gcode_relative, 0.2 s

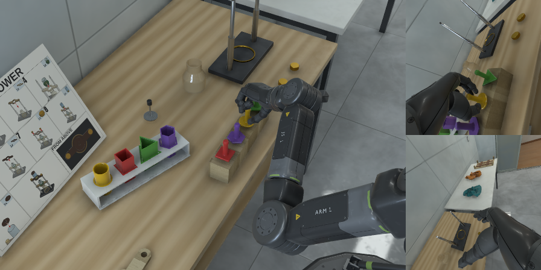R 381 -304 1201, 77 16 -62, 3 -98 -22, 96, tips 15 -12 123, 21 106 124, 4 106 125, -13 107 122, -28 104 102. L 486 -64 850, 36 14 -92, -78 59 -21, 22, tips 15 -28 124, 24 -65 125, 6 -65 125, -10 -40 66, -21 -39 59. Base. Camera 100 854 1800, 34 -60 -72, -87 -50 1

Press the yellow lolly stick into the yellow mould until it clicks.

T2 G91 G1 X0.2 Y-0.4 Z-0.5 A0.0 B0.0 C0.0 S17.2
T2 M100 (thumb) 0.1 -1.6 0.5
T2 M100 (index) -0.1 1.7 0.2
T2 M100 (middle) 0.0 3.0 0.0
